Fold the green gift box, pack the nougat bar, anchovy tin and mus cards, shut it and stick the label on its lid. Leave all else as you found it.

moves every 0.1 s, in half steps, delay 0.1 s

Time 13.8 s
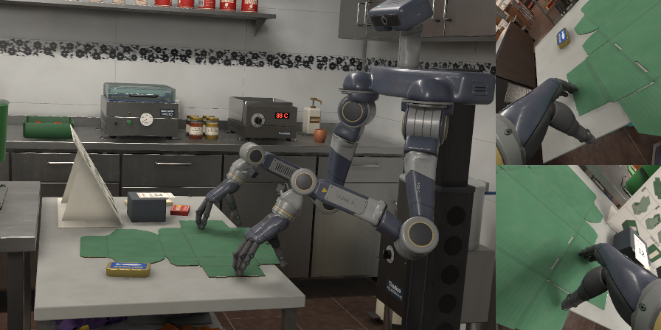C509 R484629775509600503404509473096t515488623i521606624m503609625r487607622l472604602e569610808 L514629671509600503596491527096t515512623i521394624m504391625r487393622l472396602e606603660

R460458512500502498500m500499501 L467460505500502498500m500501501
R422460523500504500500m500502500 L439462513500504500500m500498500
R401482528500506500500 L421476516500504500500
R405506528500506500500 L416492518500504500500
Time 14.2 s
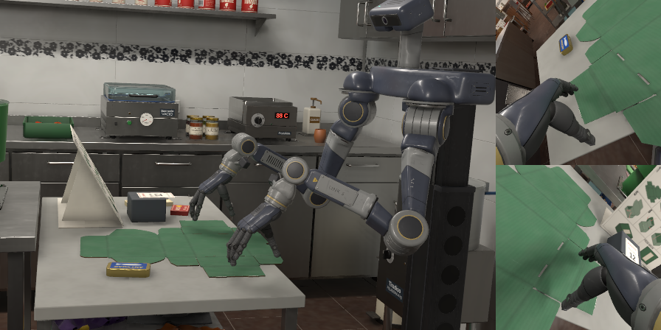C509 R476622778510599503404510474096t515488623i521606624m504605626r487607622l472604602e557605813 L508622672510599503596489526096t515512623i521394624m504395626r487393622l472396602e597598655

R442520520 L416502518500504502500e428462497
R485524508 L425510515500504502500e437466503
R506524501 L456518508
R512522502 L490524502
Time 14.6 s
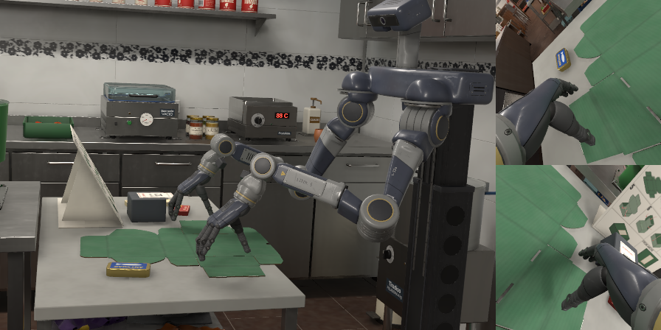C509 R462626782511599503403511477096t515488623i521606624m504606625r487607622l472604602e550601814 L488623676511599502597489523096t515512623i521394624m504394625r487393622l472396602e579589654

R520514503 L506526501
R522506503 L512524500
R516504502 L518516503
R510500501 L525508506
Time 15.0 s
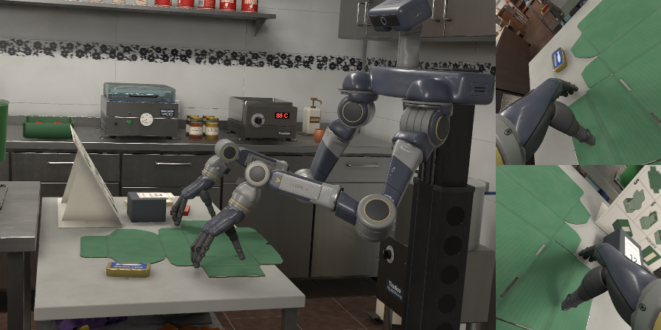C509 R465628782510599503403510477096t515488623i521606624m504606625r487607622l472604602e553603813 L488627676510599502597489523096t515512623i521394624m504394625r487393622l472396602e581591655

R516500500 L532502503
R527500498500498500500 L540500500500498500500
R540498492 L554498494500496500500
R550498487500496500500 L562500489500496500500e550522501
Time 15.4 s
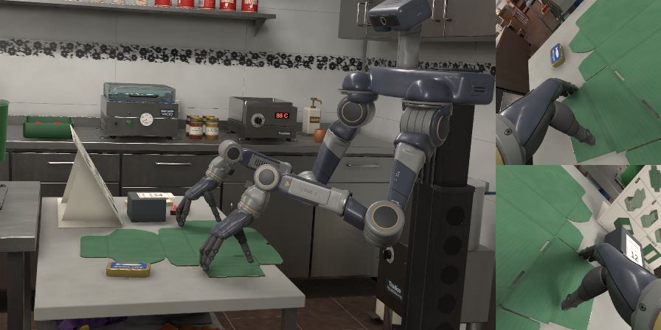C509 R469629782510599503403510476096t515488623i521606624m504607625r487607622l472604602e556605813 L495629677510599503597490523096t515512623i521394624m504393625r487393622l472396602e587595656

R553498482 L567500486500496500500e556522502
R552500477500496498500 L565500482
R546504477 L560504481500498498500
R537508481500498500500 L545506483500498498500
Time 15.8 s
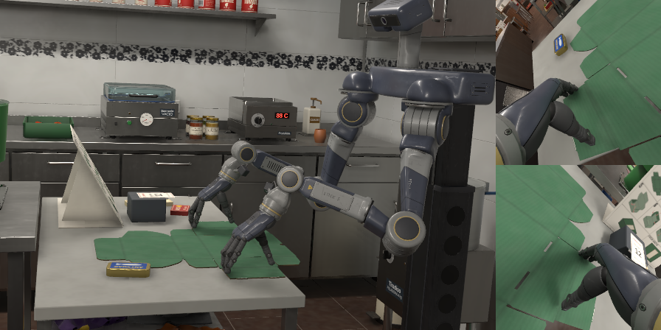C509 R481629778510599503404510473096t515488623i521606624m504607625r487607622l472604602e566609810 L510629673509600503596490526096t515512623i521394624m504393625r487393622l472396602e603602659

R522506489 L526506492500498498500m500501500
hold
Rm500497501 L502504500
Lm500503501
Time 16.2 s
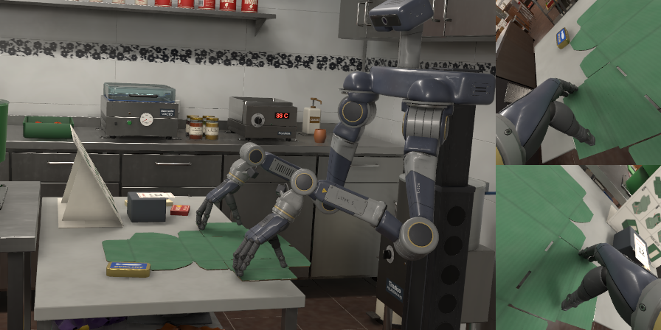C509 R485629776509600503404509473096t515488623i521606624m504608625r487607622l472604602e569610808 L514629672509600503596491527096t515512623i521394624m504391625r487393622l472396602e606603660

R502500500m500497501 L502500500m500504501
R504486501 L502486500
R498472502m501496501 L498470502
R471466504m501499500 L471466504m500501500
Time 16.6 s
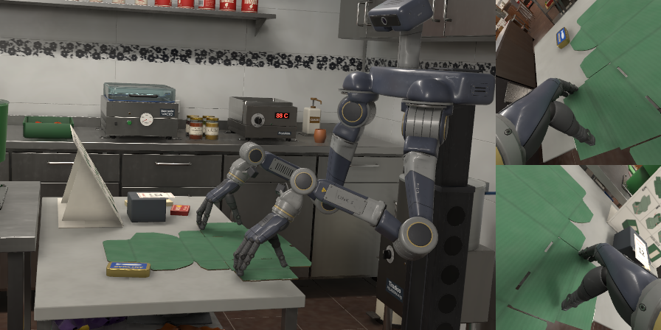C509 R485628776509600503404510473096t515488623i521606624m504606626r487607622l472604602e568610809 L515628672510599503596490527096t515512623i521394624m504394625r487393622l472396602e606603660

R448472506m500501500e436472525 L448474506m500499500
R461496506 L459496506m500498500
R487518504 L486516502
R506522501 L506522501
